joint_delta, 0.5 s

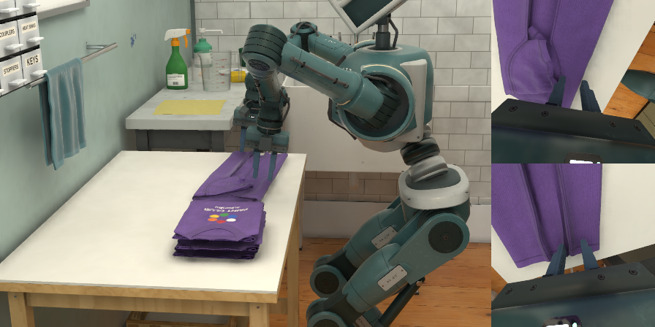R joints 111 49 -120 122 -94 69 -18, 409 -193 792, 15 -1 -99, 99 0 15, 28. L joints 124 25 -126 131 -87 57 7, 334 92 804, 14 0 -99, -99 1 -14, 28. Torso joints 248. Base. Camera 114 1966 1406, 13 -95 -29, -99 -13 -2

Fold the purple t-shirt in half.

R514492532450627558426512 L501530542464641551391512 B500500500
